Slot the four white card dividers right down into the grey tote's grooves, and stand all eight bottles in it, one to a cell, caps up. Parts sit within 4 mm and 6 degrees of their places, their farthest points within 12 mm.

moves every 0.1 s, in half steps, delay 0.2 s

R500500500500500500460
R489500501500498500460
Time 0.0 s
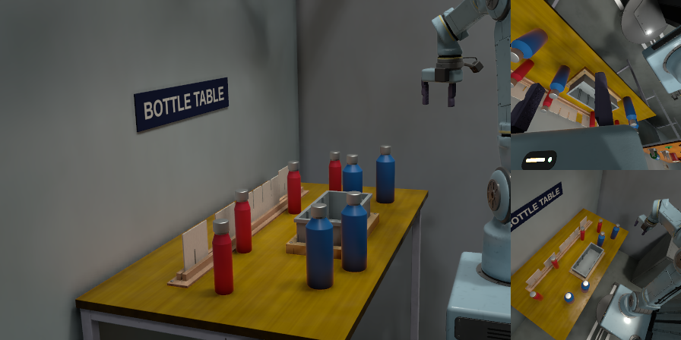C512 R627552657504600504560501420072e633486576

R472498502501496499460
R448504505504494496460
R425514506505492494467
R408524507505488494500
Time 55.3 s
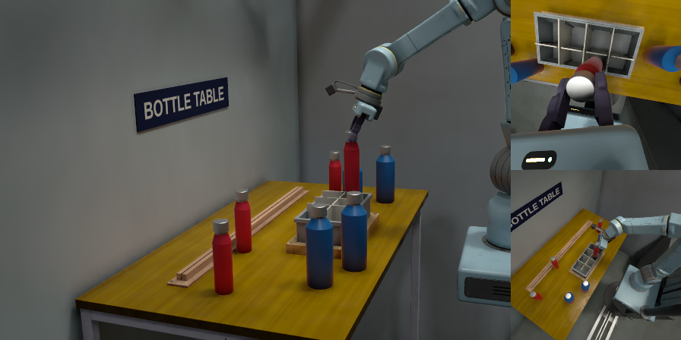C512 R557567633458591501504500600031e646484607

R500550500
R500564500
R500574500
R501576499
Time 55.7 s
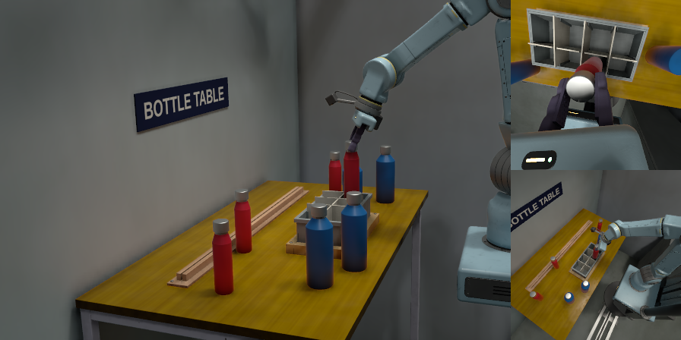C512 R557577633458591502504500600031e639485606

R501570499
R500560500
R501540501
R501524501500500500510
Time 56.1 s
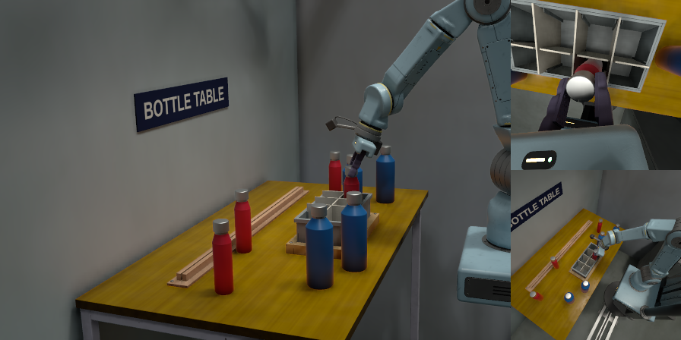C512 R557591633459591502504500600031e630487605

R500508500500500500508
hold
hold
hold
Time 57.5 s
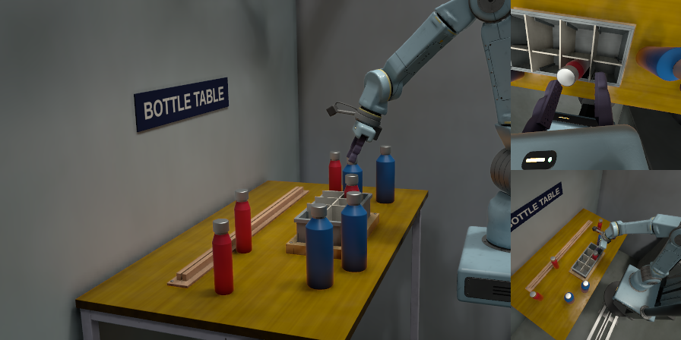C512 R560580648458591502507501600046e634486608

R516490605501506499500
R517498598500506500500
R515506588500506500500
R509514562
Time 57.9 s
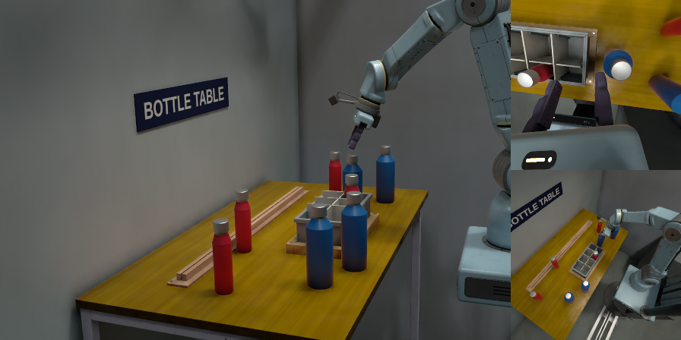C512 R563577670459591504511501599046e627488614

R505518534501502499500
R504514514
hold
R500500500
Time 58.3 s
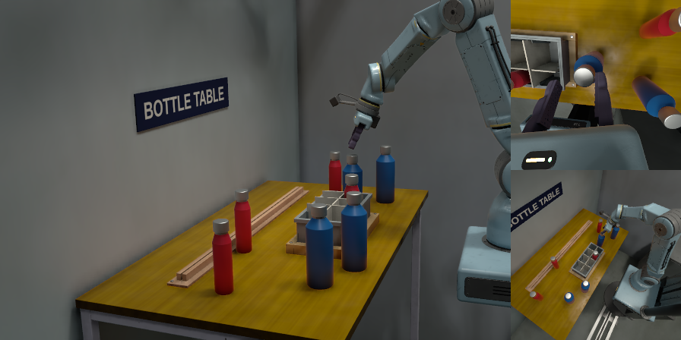C512 R565580679460591505513500599046e622490618

hold
R500502500
R500516497
R500532494
R498540493
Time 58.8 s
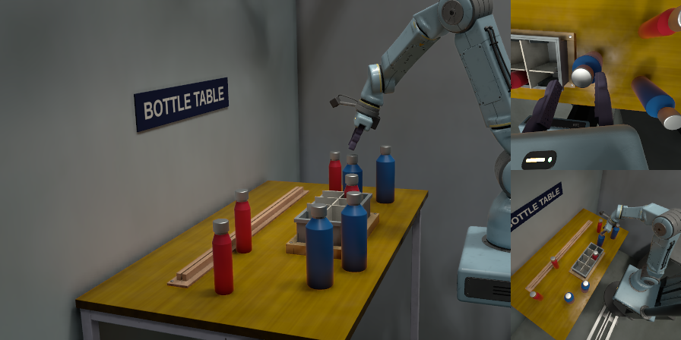C512 R565582679460591505513500599046e621490618

R498540493
R498532493
R500520494
R501510496
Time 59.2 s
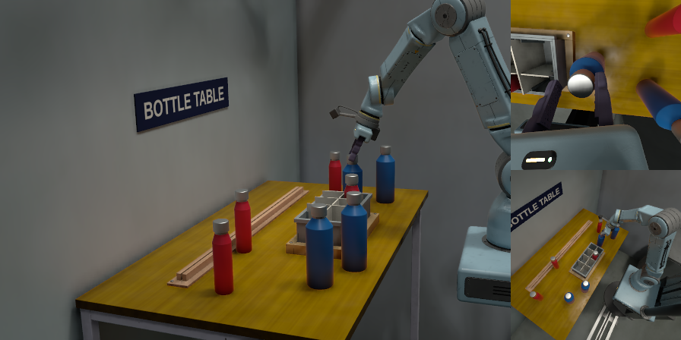C512 R565590677460591505513500599046e617492620

hold
hold
R500500500500502500460
R500500500500502500460
R500500500500500500460
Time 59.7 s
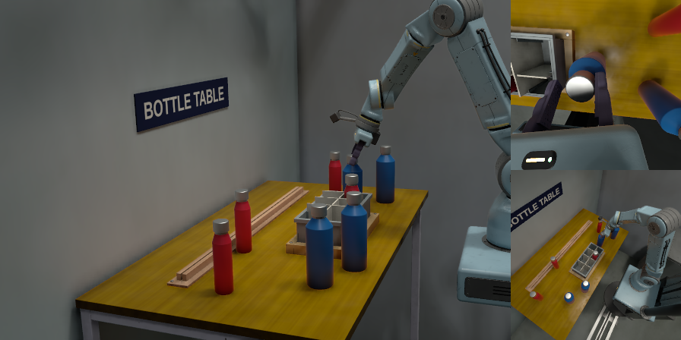C512 R565591677460591505513500599046e617492621

R500500500500500500461
hold
hold
hold
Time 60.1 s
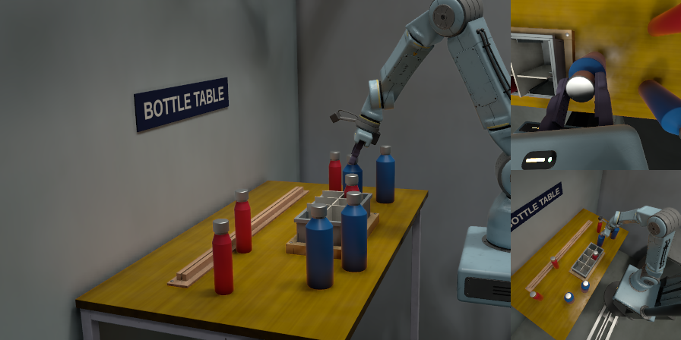C512 R565591677460591506514500599031e617492620

hold
R500482500
R499460499
R497434495
R495414490499498501500
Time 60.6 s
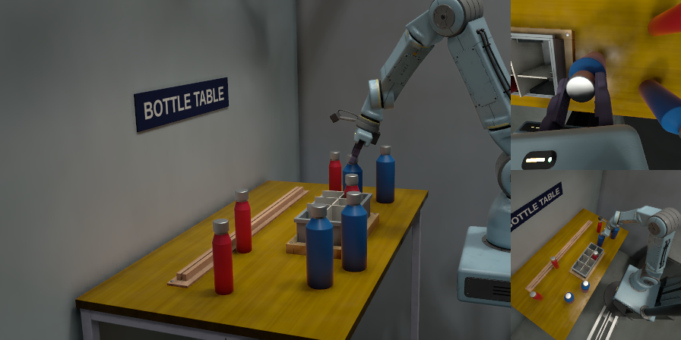C512 R565589677460591506514500599031e619491619

R490404481
R484406470
R475414453500498500500
R467426438500496500500
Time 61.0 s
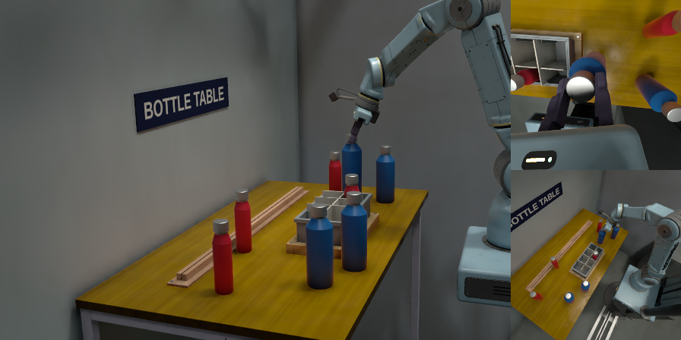C512 R563571674460591505513501599031e629487613

R461446427501496501500
R454462419501496501500
R453478412500494500500
R453492412
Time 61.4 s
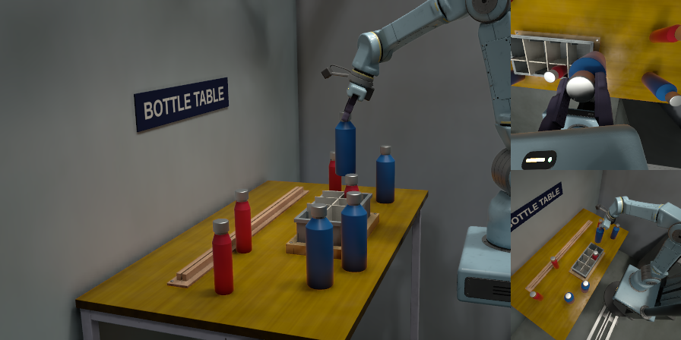C512 R556557660460591504511500599031e636485609

R457510419499496501500
R465524434499496501500
R479532460
R492530482
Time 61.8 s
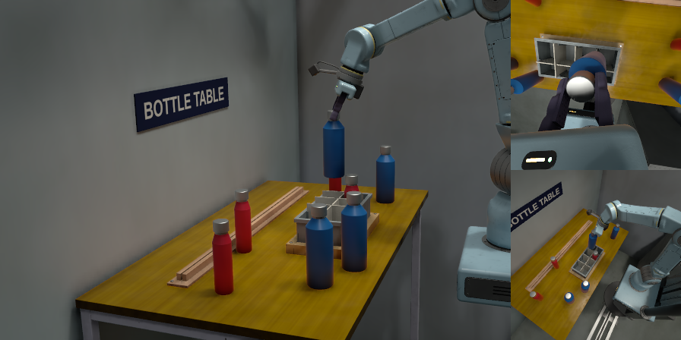C512 R546557642459591503507500600031e635486606

R500516497
hold
hold
R500498500
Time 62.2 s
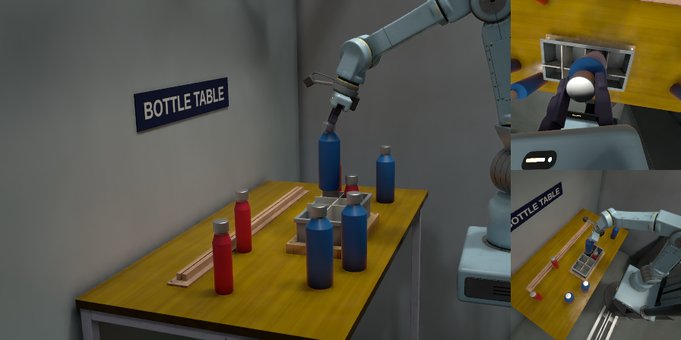C512 R544562639459591503507500600031e633486605

R500502500
R501514499
R501530499
R500548500
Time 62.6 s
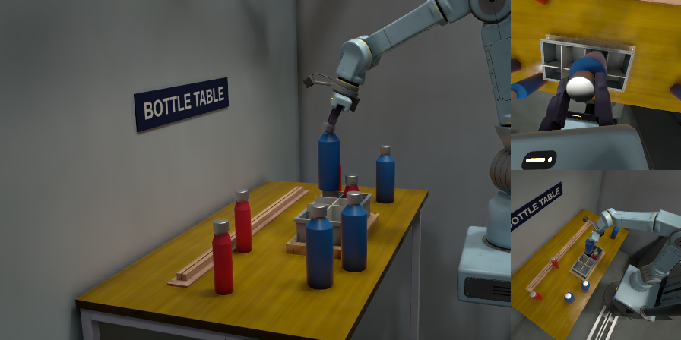C512 R544563639459591503507500600031e633486605

R500562500
R500572500
R503576500
R503570500
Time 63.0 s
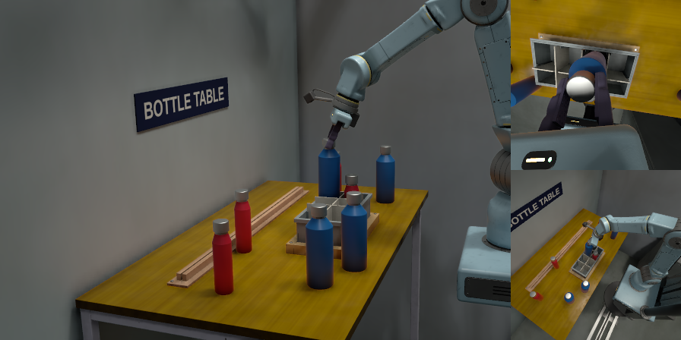C512 R544576638459591503507500600031e626488605

R503558500
R501538499
R500524500499500499510
R500510500499498499508
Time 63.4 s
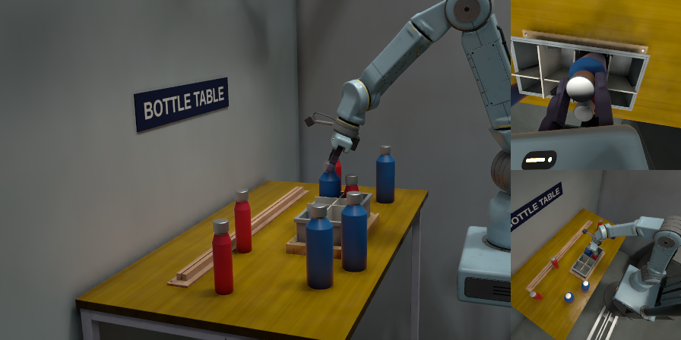C512 R544589638459591503507500600031e619490606

hold
R500498500500500500500
hold
hold
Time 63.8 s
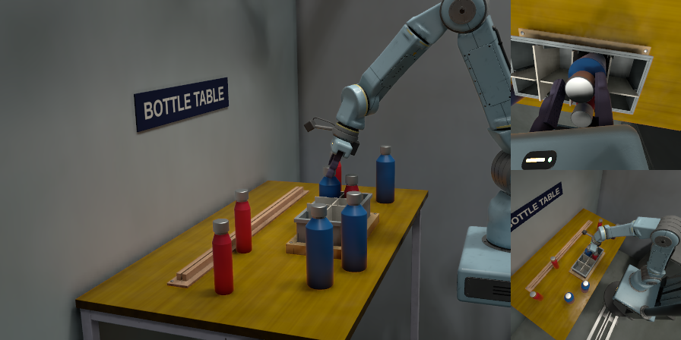C512 R544590639460592502506500600039e618491607

hold
R500498503
R500490506
R499464504
R491440498500498500507
R462444479500488500500
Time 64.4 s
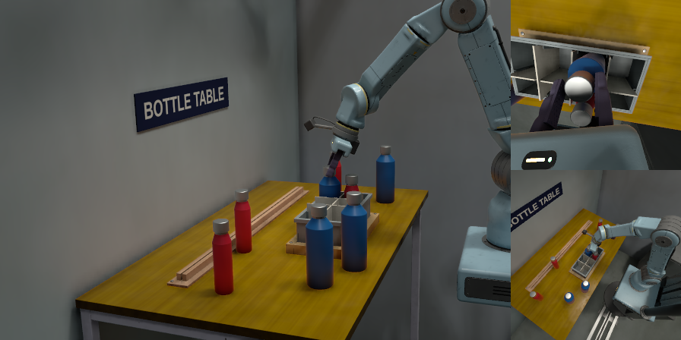C512 R544588639460592502506500600039e620490606

R430466464501480501500
R410486454501476501500
R408498450499474501500
R407504448499472501500
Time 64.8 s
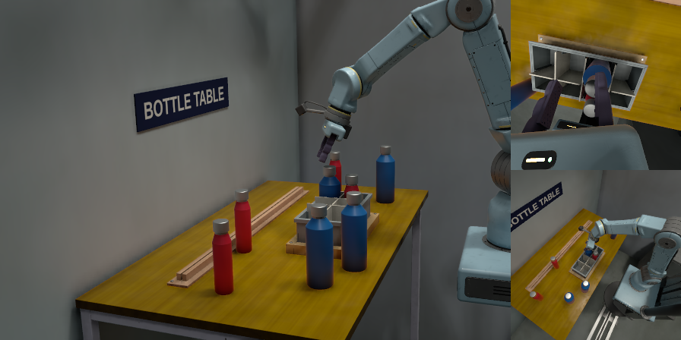C512 R534578634459591499496500600046e616491604

R407504451500474503500
R407502451500474503500
R407504451500472503500
R407504451500472503500
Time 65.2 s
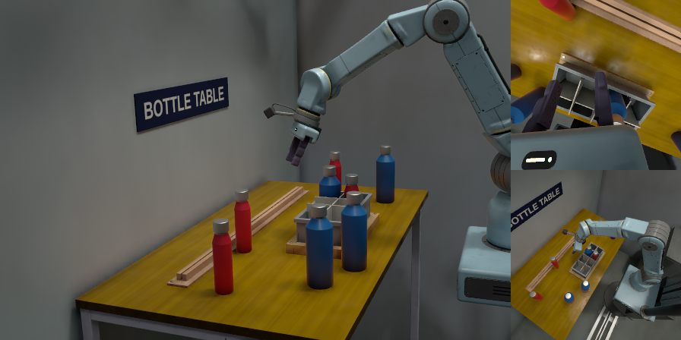C512 R514578623459591490477500597046e601499603

R409504451499474501500
R417510455499476501500
R427520462500480503500
R453524474500486503500
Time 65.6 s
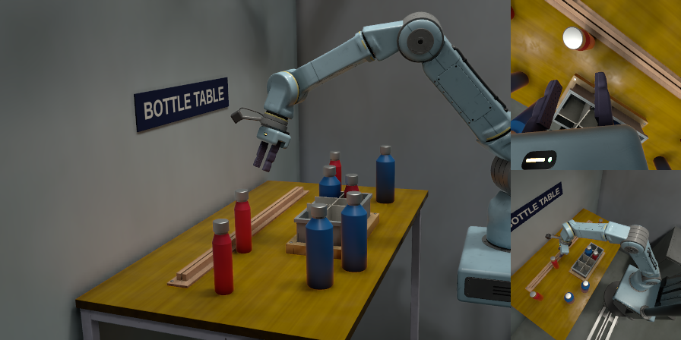C512 R494579613461591482458500591046e586510602

R477524487
R494516497499498501500
hold
hold
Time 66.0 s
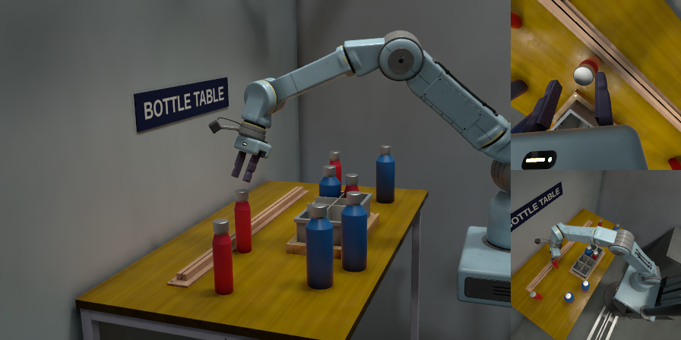C512 R485584609462590479450499587046e580516603

R500498500
R500502500
R501516499
R501532496
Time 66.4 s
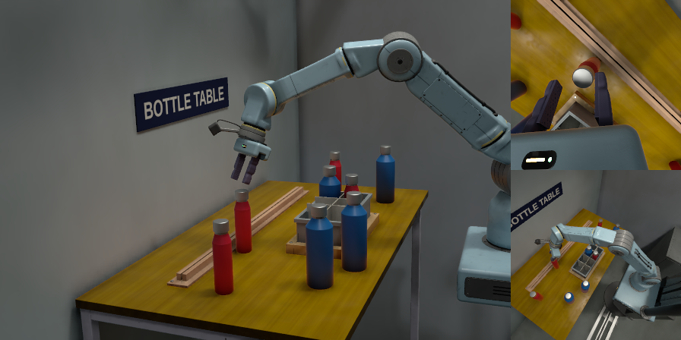C512 R485584609462590478450500587046e580516603

R503542494
R503542494
R503532494
R503520494
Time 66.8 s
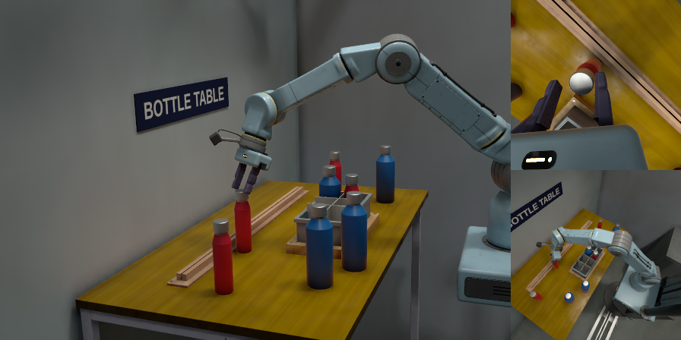C512 R485592607462590478450500587046e578517603

R503510497
hold
R500500500
R500498500500500500460
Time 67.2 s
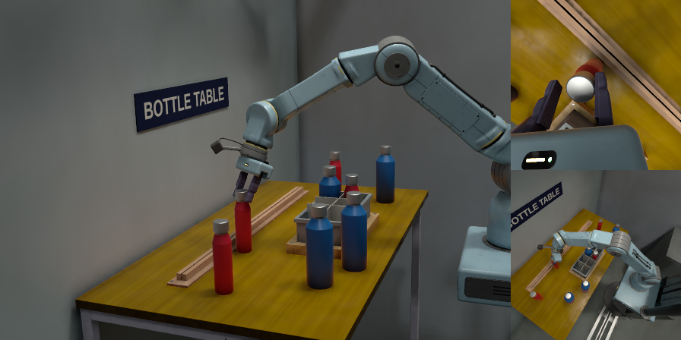C512 R486595607462590479450499587046e578518602

R500498500500500500460
R500500500500500500460
R500500500500500500462
hold
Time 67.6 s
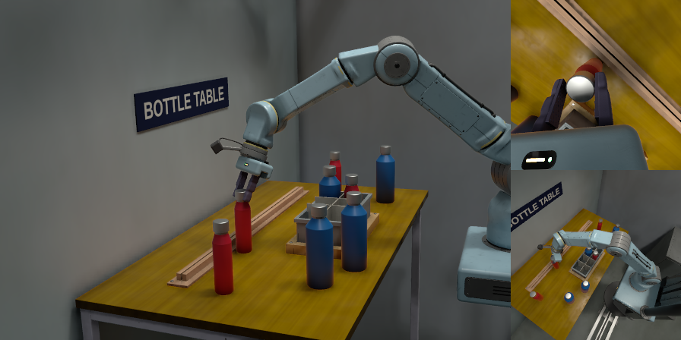C512 R486595607462590479450500587032e578518602

hold
hold
hold
R500482500
R503460500
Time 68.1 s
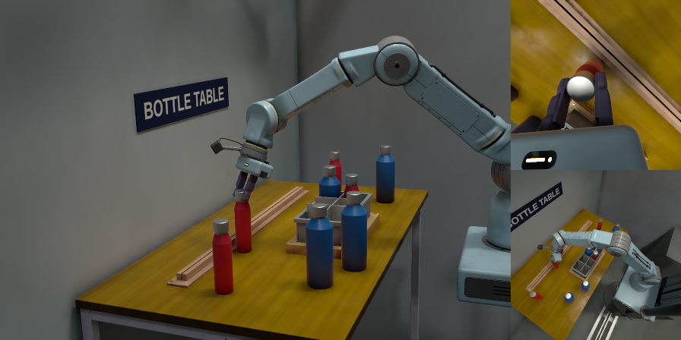C512 R486595607462590478450500587031e578518602

R511434502500502500500
R523418504500504500500
R541414508500508500500
R560422511500512500500
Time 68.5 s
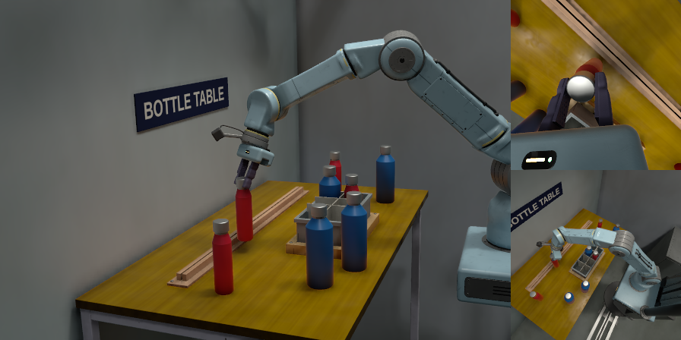C512 R488583607462590479451500587031e583512601

R576436514500514500500
R587448516500516500500
R594462515499518499500
R597474517499518499500
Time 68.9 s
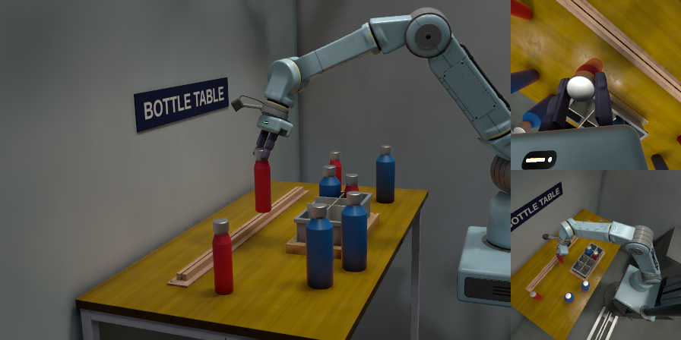C512 R501570610460590482459499591031e595503600

R600482517500518500500
R602486518500520500500
R602490518501520499500
R602494518500520497500
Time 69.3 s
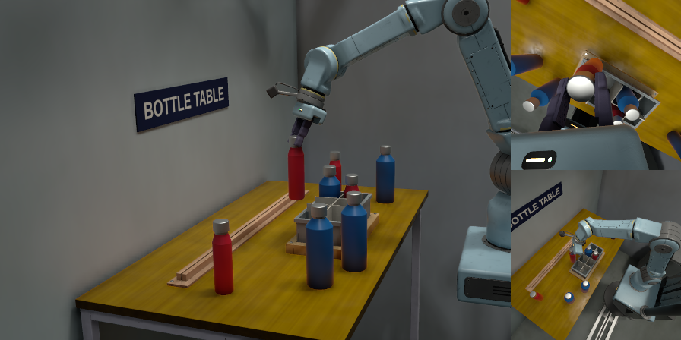C512 R525564614457590488473500596031e620490600

R596500516499518499500
R583506515500514500500
R557512511500510500500
R533514505499506499500
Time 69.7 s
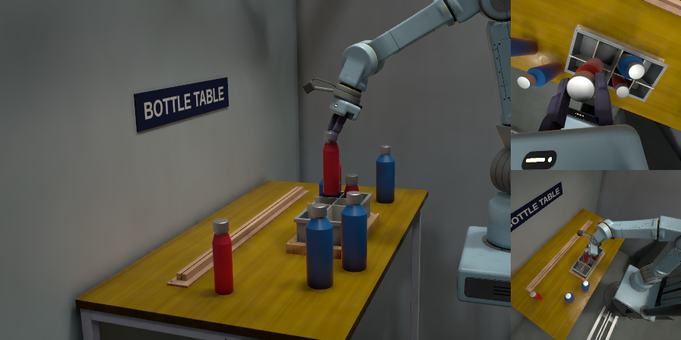C512 R546564617456590494486500599031e640485604

R513510501
R503504500501502499500
R500500500
R500500500500500500500
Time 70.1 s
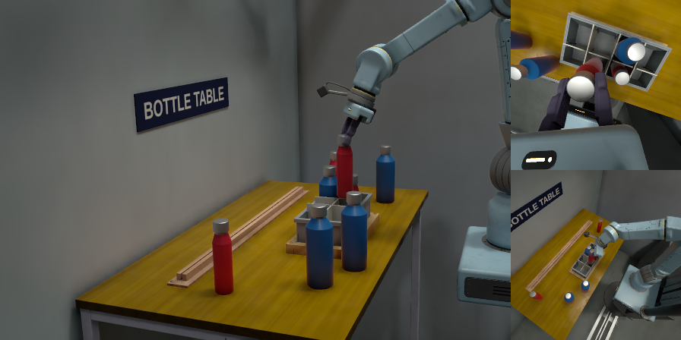C512 R550567618457590495489500599031e643484605

hold
hold
R500514500
R500532500
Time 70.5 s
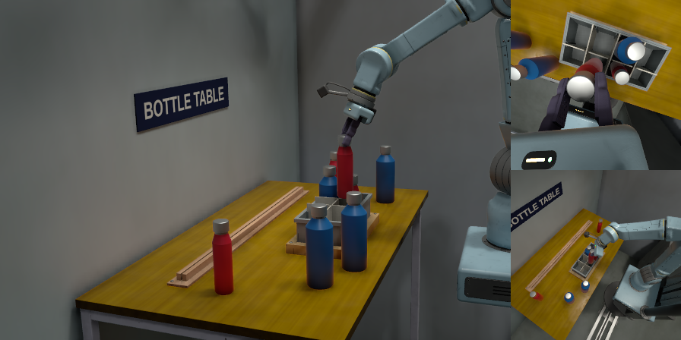C512 R550567618457590495489500599031e643484605

R500550500
R500562500
R499574499
R500578500
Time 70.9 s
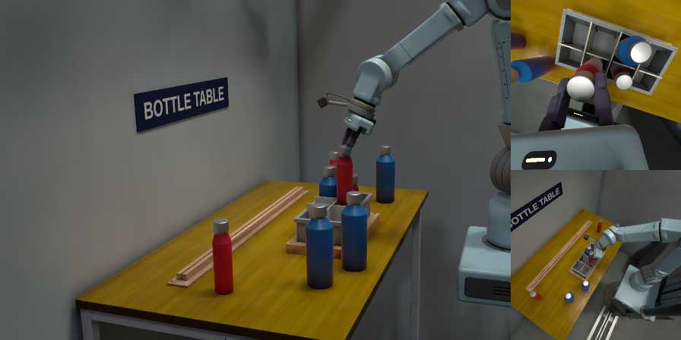C512 R550577618457590495489500599031e637485603

R500570500
R501558501
R501540501
R503524500500500500510
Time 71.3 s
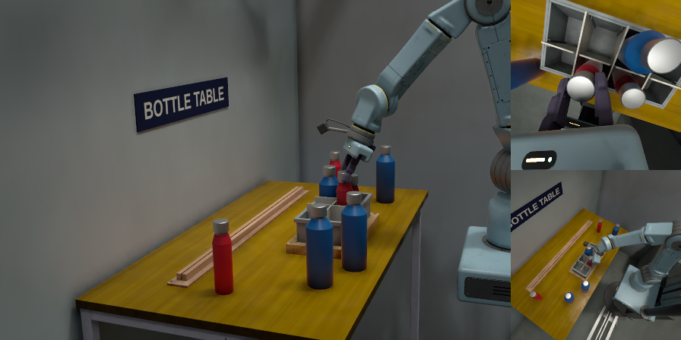C512 R550592618457590495489500599031e626488603

R501508499500500500508
hold
hold
R500500500
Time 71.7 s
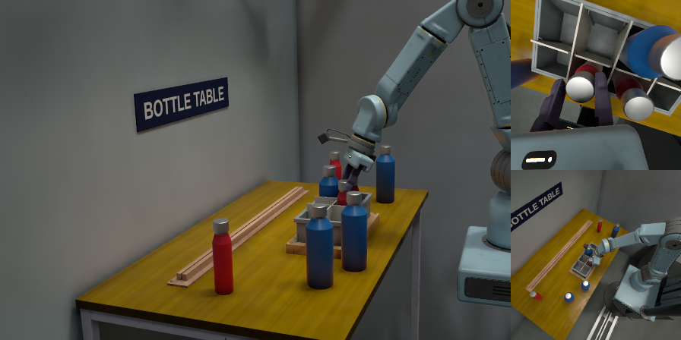C512 R550595618457590496489500599039e624488604

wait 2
R500496503
R500490506
R499462501500498500500
R498436490500494500508
R496434462500482500500
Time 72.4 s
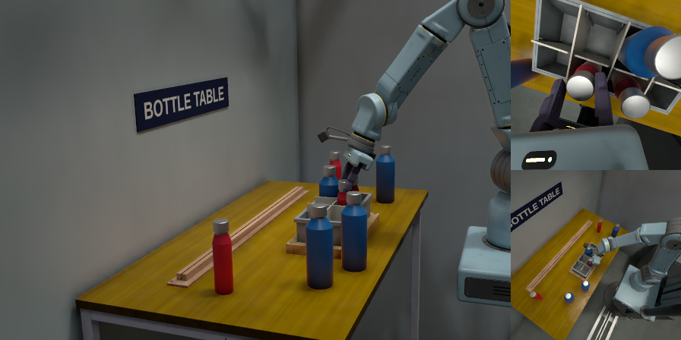C512 R550591618457590495488500599039e626488603

R494448438500472497500
R490464424500466497500
R491476420501464499500
R491486420501462499500
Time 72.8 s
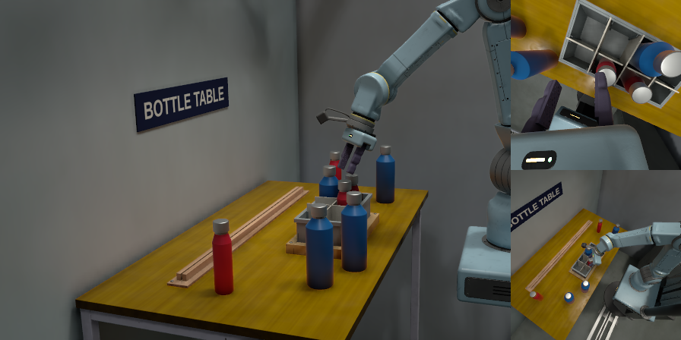C512 R549579607459591487470500595047e634486602

R491490420500462500500
R491494420499464499500
R494496420500464497500
R493502424501466499500
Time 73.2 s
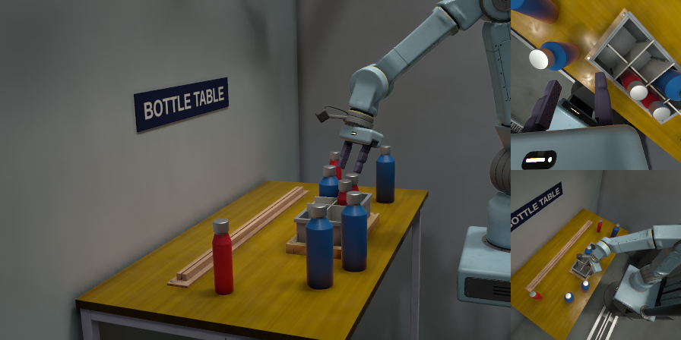C512 R547577590465591477445500584047e632486599

R493506432501468499500
R495514452500478500500
R498518472500486500500
R501514490
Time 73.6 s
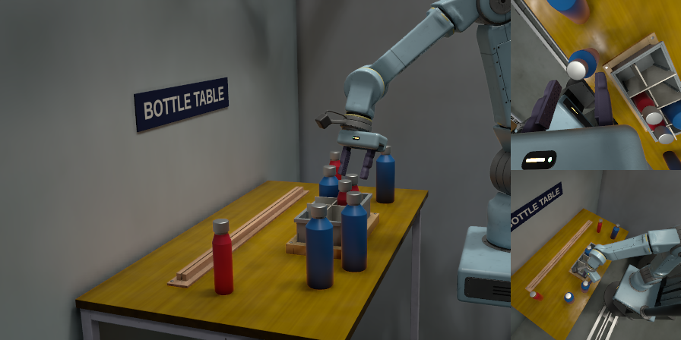C512 R546578576472592471428500569047e628487596

R500504497
hold
hold
R501516499
R503534497
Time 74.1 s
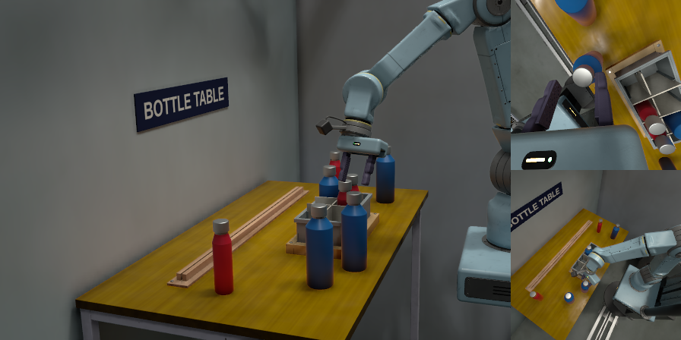C512 R546580574473592471426500567047e626488595

R504542496
R505542497
R505532497
R504522496
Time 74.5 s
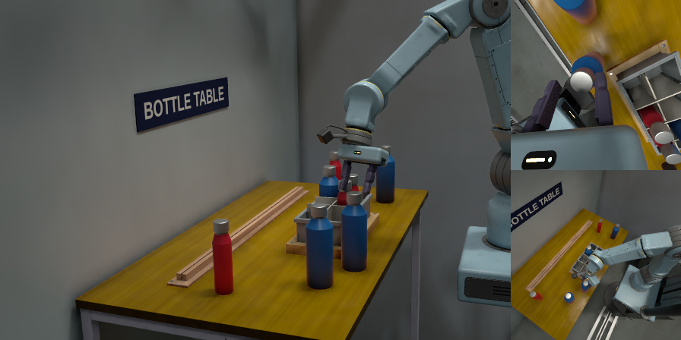C512 R547587573473592471426500568047e622489594

hold
hold
hold
R500500500500500500460
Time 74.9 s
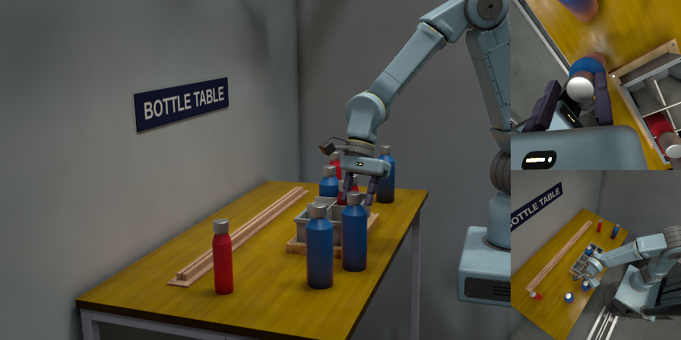C512 R547591573473592471426500568047e621490594

R500500500500500500460
R500500500500500500460
R500500500500500500466
hold
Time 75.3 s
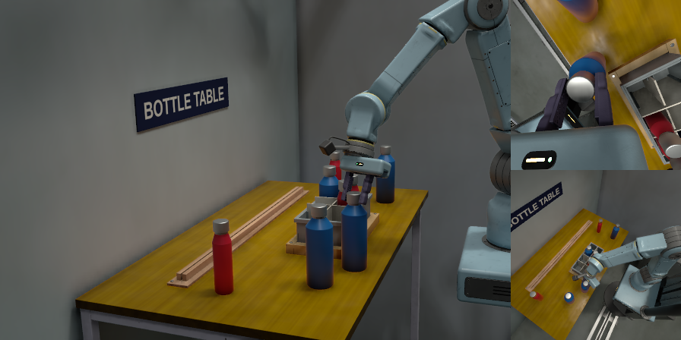C512 R547591573473592471426500568032e621490594

hold
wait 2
R500480500
R499458501
R496430504500502500500
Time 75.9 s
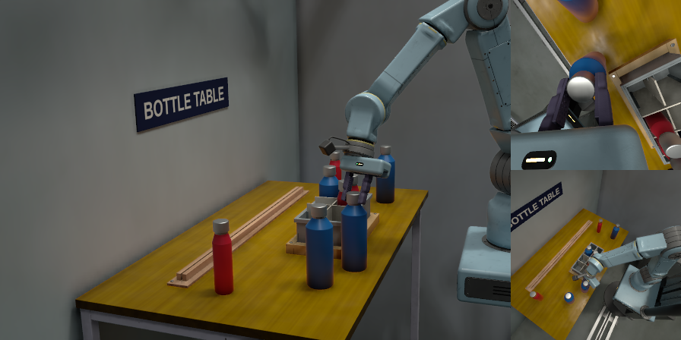C512 R547590573473592471426500568031e622489594

R491412510500506500500
R480402522499510501500
R469406537499516501500
R455428553500526500500
